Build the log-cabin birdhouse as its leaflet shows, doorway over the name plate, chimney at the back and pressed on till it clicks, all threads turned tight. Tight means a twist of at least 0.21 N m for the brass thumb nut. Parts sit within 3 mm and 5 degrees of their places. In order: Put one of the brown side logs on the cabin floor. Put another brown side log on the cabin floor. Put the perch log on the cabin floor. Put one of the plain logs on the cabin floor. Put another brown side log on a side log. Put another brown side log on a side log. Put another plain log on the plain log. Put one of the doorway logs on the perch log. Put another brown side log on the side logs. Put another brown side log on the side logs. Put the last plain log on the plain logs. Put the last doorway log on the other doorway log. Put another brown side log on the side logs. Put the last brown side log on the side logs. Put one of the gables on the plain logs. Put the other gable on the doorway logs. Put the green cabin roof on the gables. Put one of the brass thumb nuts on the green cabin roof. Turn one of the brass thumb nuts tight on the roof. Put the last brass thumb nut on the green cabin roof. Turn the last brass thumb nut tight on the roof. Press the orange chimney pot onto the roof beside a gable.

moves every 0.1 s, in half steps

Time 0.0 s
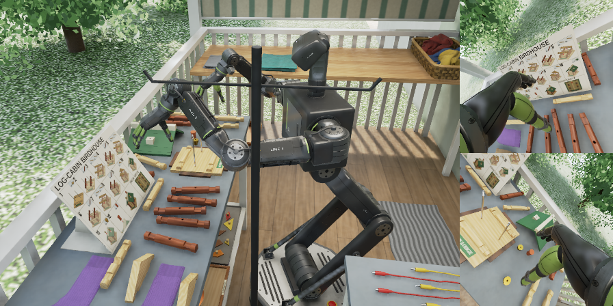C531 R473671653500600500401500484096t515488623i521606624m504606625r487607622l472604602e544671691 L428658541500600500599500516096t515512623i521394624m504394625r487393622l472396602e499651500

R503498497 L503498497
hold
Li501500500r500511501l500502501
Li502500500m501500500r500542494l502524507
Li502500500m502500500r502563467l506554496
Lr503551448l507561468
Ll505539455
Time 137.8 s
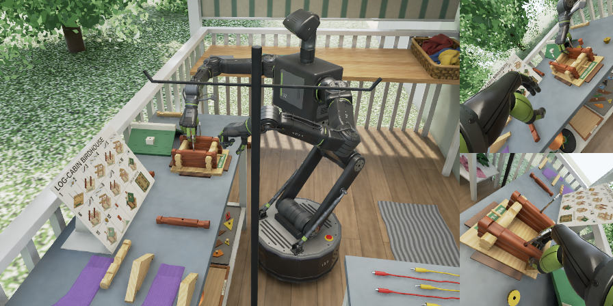C531 R452705628498600502483502401020t515529624i524565625m506565625r490542556l478541551e475654725 L496668541479597513582525448036t515479624i524427625m506427625r490460566l478461559e593656529

Rt500496500i500504500m500504500
Rt500492500i500508500m500508500r500499502l500499501
Rt500492500i500508500m500507500r501497503l500499504
R501498502t500495500i500503500m500503500r500498506l500499503
Rr500499504l501499505
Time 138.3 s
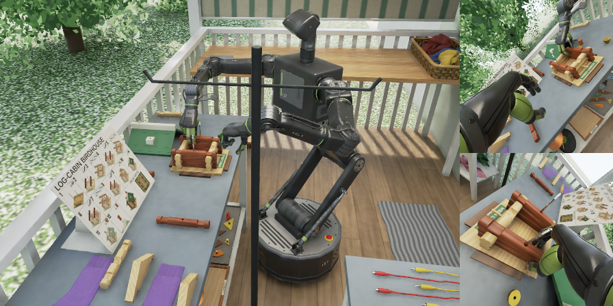C531 R452705629498600502483502401036t515521624i524572625m506572625r490540561l478540555e475654725 L496668541479597513582525448036t515479624i524427625m506427625r490460566l478461559e593656529

R501490502r500500503l501499504
R501476502r500500502l501499504
R500460506r500500502l500500502
R497448515r500500502l500500502
R489452540r500500502
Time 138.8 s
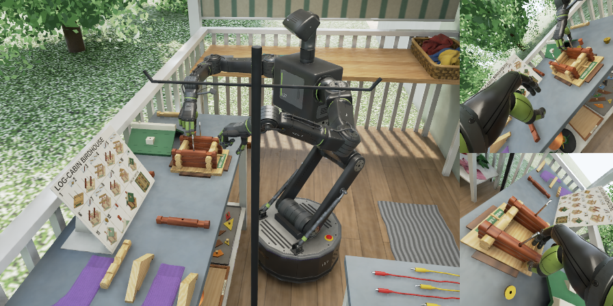C531 R451696631498600502483502401036t515521624i524572625m506572625r490540564l478539559e475652727 L496668541479597513582525448036t515479624i524427625m506427625r490460566l478461559e593656529

R478472573r500500502
R472488594
R471500603e535498570
R471506603499500498500e537496566
R470508601e536498556
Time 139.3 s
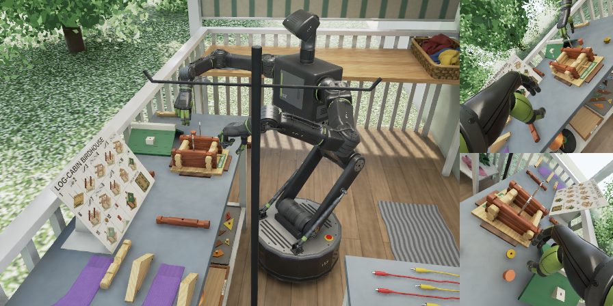C531 R443696657498600501483501401036t515521624i524572625m506572625r490540566l479539560e483650744 L496668542479597513582525448036t515479624i524427625m506427625r490460566l478461559e593657529

R471508600
R470506598
R470508601
R471508600500502500500
R470508601
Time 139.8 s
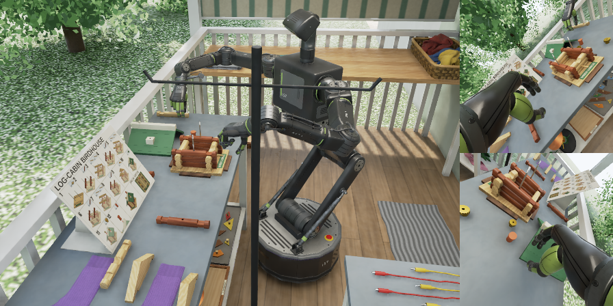C531 R434698684499600501483501401036t515521624i524572625m506572625r490540566l479539560e493651756 L496668542479597513582525448036t515479624i524427625m506427625r490460566l478461559e593657529

R471508600500500500500
R471508600
R471506600500500500500
R471508600
R473510598500500500500
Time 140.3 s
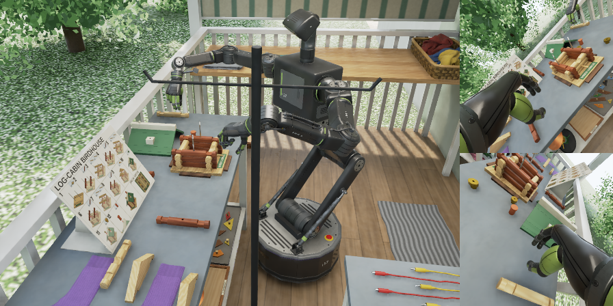C531 R426701712500600500483500401036t515521624i524572625m506572625r490540566l479539560e498651761 L496668542479597513582525448036t515479624i524427625m506427625r490460566l478461559e593657529

R473516593
R476524583
R482532565
R489534540
R497526518
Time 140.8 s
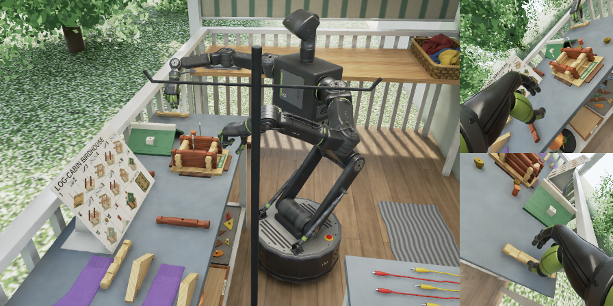C531 R420710730500600499483499401036t515521624i524572625m506572625r490540566l479539560e495653758 L496668542479597513582525448036t515479624i524427625m506427625r490460566l478461559e593657529

R501510507
hold
hold
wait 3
R503496497
hold
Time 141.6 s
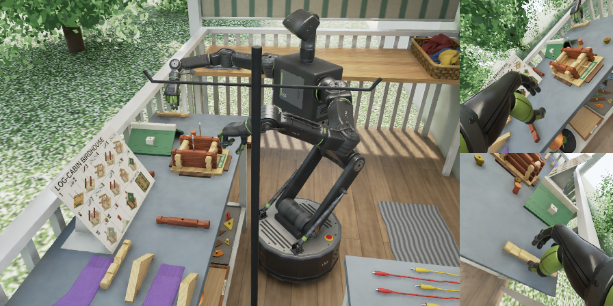C531 R420710730500600500483500401036t515521624i524572625m506572625r490540566l479539560e495653758 L496668542479597513582525448036t515479624i524427625m506427625r490460566l478461559e593657529

R503496497
hold
hold
R506508500501498502500
R507522499e497498500
R507530499
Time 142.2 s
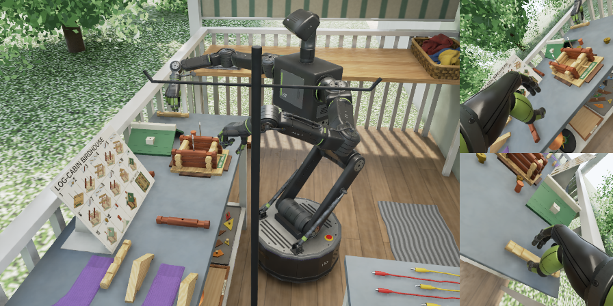C531 R421714730499600500484500401036t515521624i524572625m506572625r490540566l479539560e495653758 L496668542479597513582525448036t515479624i524427625m506427625r490460566l478461559e593656529

R504534499
R503534500500498500500
R502528499
R503520500
R503514500
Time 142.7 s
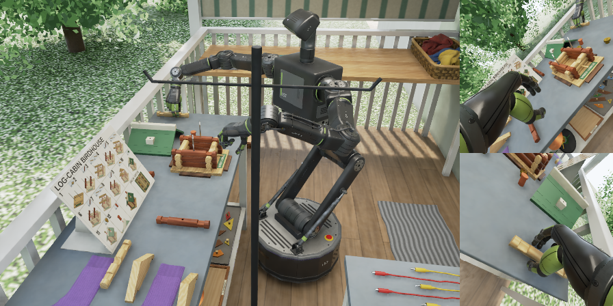C531 R421722730500600500485500401036t515521624i524572625m506572625r490540566l479539560e494656756 L496668542479597513582525448036t515479624i524427625m506427625r490460566l478461559e593656529

hold
hold
hold
L515502493500498500500
L530508486500494500500
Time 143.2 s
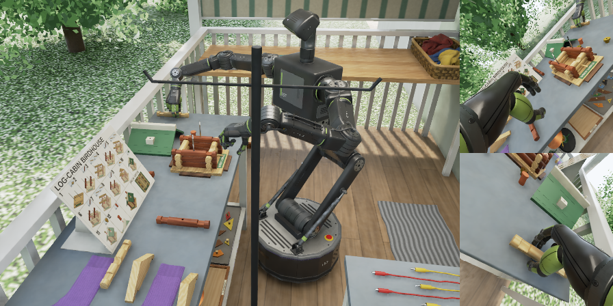C531 R421723730500600500485500401036t515521624i524572625m506572625r490540566l479539560e493656756 L498668541479597513582525449036t515479624i524427625m506427625r490460566l478461559e594657529

L549514474500486500500
L564520464499480498500
L576526457499472498500
L585530455500466497500
L583528456500464497500
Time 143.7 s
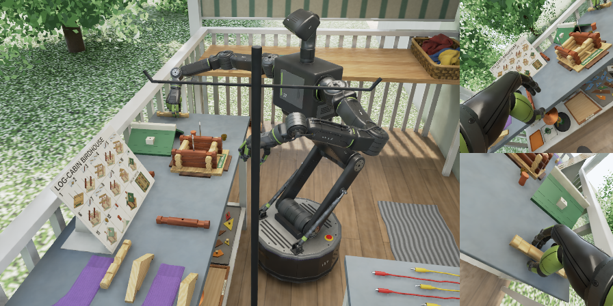C531 R421723730499600500485500401036t515521624i524572625m506572625r490540566l479539560e493656756 L517675530478597507593523471036t515479624i524427625m506427625r490460566l478461559e617657529

L577526458499462496500
L575526458499462496500
L574526461500462497500
L572524461500462497500
L572524461499462496500
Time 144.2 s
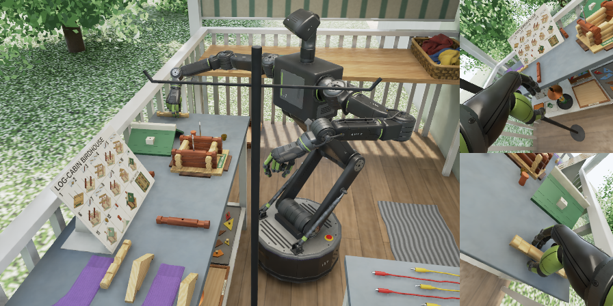C531 R421723729499600500485500401036t515521624i524572625m506572625r490540566l479539560e493656756 L537683519480598499598520507036t515479624i524427625m506427625r490460566l478461559e641648536

L574524461500462497500
L577526458500462497500e558464538
L580528456500462497500e552464540
L582528455500464497500e542464538
L582528455502470496500
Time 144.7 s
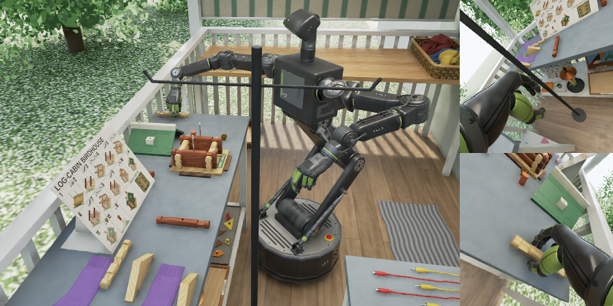C531 R421723730499600500485500401036t515521624i524572625m506572625r490540566l479539560e493656756 L558691507484599493590517540036t515479624i524427625m506427625r490460566l478461559e656637546

L578526456500474497500
L564524462499482498500
L546516474500492500500
L524508485
hold
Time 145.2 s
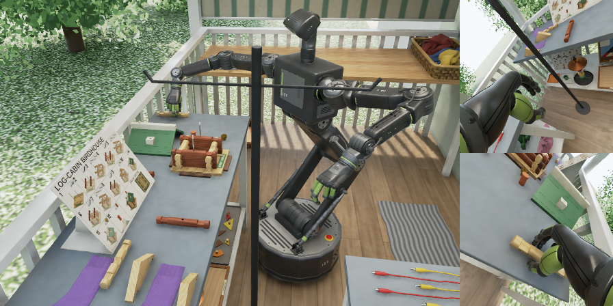C531 R421723730499600500485500401036t515521624i524572625m506572625r490540566l479539560e493656756 L571695499486599492585517550036t515479624i524427625m506427625r490460566l478461559e662632552

L500500500
hold
hold
hold
L502500499
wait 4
Le494484500
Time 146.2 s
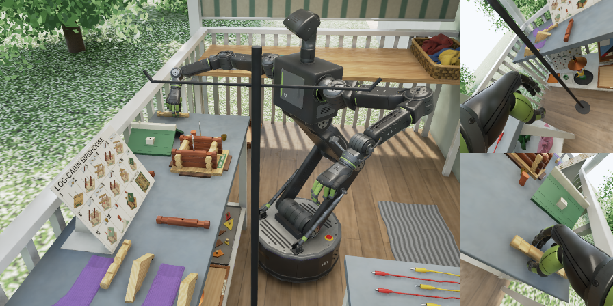C531 R421723730499600500485500401036t515521624i524572625m506572625r490540566l479539560e493656756 L571696499486599492585516550036t515479624i524427625m506427625r490460566l478461559e662632552

Le489470499
Le486464499
Le486466499
Le483466499
Le483470499
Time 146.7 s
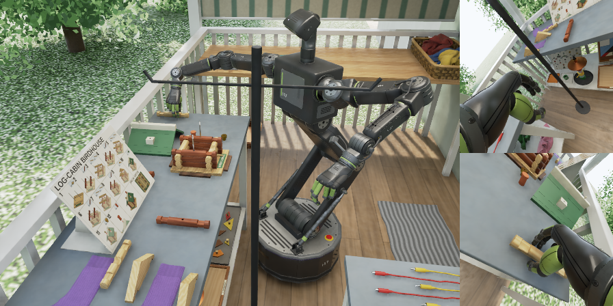C531 R421723730499600500485500401036t515521624i524572625m506572625r490540566l479539560e493656756 L571696499486599492585516550036t515479624i524427625m506427625r490460566l478461559e658623552

hold
L499498498
hold
hold
hold
Rt500510500i500490500m500490500
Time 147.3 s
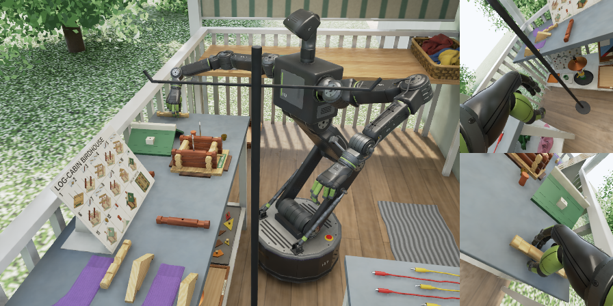C531 R421723730499600500485500401035t515521624i524572625m506572625r490540566l479539560e493656756 L571696499486599492585516550036t515479624i524427625m506427625r490460566l478461559e657622552

Rt500511500
Rt500503500i500499500m500499500
Rt501515496i499494498m500494498r500501498l500500498
Rt503531488i498486495m499487494r500500497
Rt505540480i497479492m499480490r500500497l501500497
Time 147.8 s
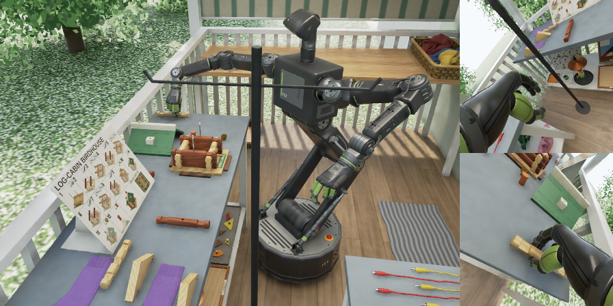C531 R421723730499600500485500401018t515531623i524565625m506565625r490540564l478539558e493656756 L571696499486599492585516550036t515479624i524427625m506427625r490460566l478461559e657622552

Ri497479492r500500497
Rt505538481i497478492m499479491r500500497l501501497
R500492500r500500497
R502480499t505537482i496479492m499480491r500500497l500500498
R502462496t504534484i496482493m500482492r500501497l500500498
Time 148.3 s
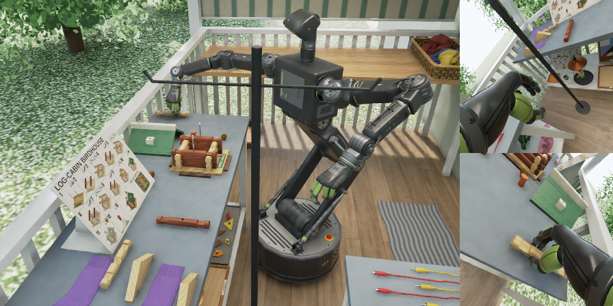C531 R421719729499600500485500401017t515531624i524564625m505564625r490540559l479540554e494655757 L571696499486599492585516550036t515479624i524427625m506427625r490460566l478461559e657622552

R501442492500502500500t503530487i497485495m501485493l500500498
R497434471500506500500t503527489i498485495m501487494r500501498l500501498
R493442435500510500500t502525490i498487495l500501498
R488454408500514500500t502523491i497488496m499488495r499501499
R486464397499518498500t502522492r499501499l500501499
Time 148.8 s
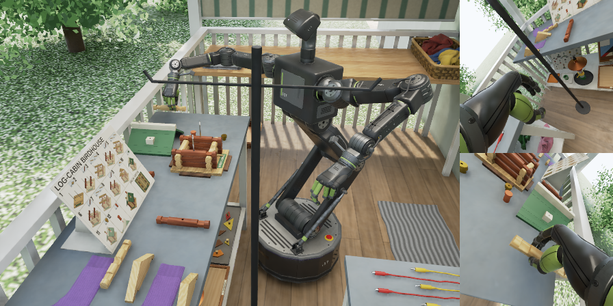C531 R419705714499600500476500403018t515531624i523564625m506564625r490542557l478541551e494652758 L571696499486599492585516550036t515479624i524427625m506427625r490460566l478461559e657622552

R487470394499520498500t502523492
R487472394500520500500t503526490i499486496m500487494r500501499e478494477
R488472398498518501500t503528489i499485495m500486494e474490472
R488474405497514500500t503530488i498483495m499484493e472494466
R490478417499512498500i497484495e473498465
